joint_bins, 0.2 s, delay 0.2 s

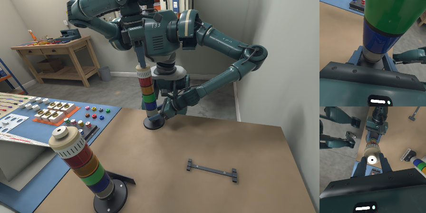R joints 117 -4 -89 75 -63 95 -47, 392 104 317, -1 1 -100, 80 61 0, 37. L joints 51 64 -81 113 -59 29 -70, 390 107 52, 14 -85 -50, -99 -16 -1, 56. Torso joints 373. Base. Camera 857 391 500, -71 -37 -60, -37 92 -13

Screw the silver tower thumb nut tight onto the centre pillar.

120 128 138 129 118 135 41 86 128 128 128 128 128 128 128 106 128 128 128 128
